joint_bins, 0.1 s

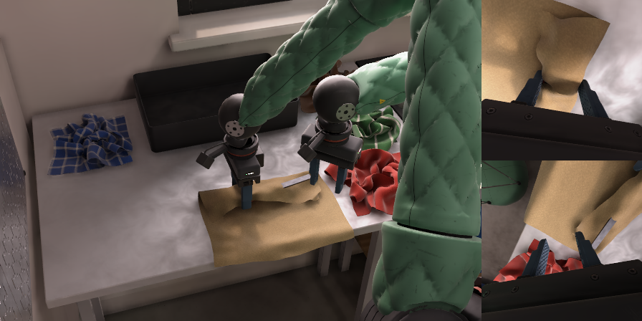R joints 108 3 -97 106 -75 79 -46, 541 262 83, 0 0 -100, 55 84 0, 44. L joints 141 -12 147 125 54 38 34, 590 433 19, 0 -1 -100, 98 22 0, 56. Torso joints 550. Camera -356 519 943, 75 -7 -66, -9 -100 0

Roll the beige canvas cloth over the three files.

128 128 128 128 128 128 128 102 128 128 128 128 128 128 128 116 128
